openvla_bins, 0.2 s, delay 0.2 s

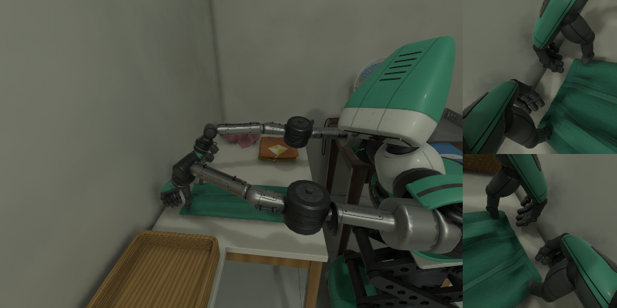R -149 118 910, 12 87 48, -93 26 -25, 37, tips 15 21 124, 21 73 126, 4 73 125, -12 74 122, -27 76 110. L -171 176 806, 12 88 46, 75 22 -62, 36, tips 15 -21 124, 21 -72 125, 4 -72 125, -12 -73 121, -28 -75 109. Base. Camera 553, -9 -87 -48

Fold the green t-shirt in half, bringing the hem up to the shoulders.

128 129 128 128 128 128 100 128 128 128 128 128 128 128 128 128 128 128 128 128 128 128 128 129 129 128 128 128 98 128 128 128 128 128 128 128 128 128 128 128 128 128 128 128 128 128 128
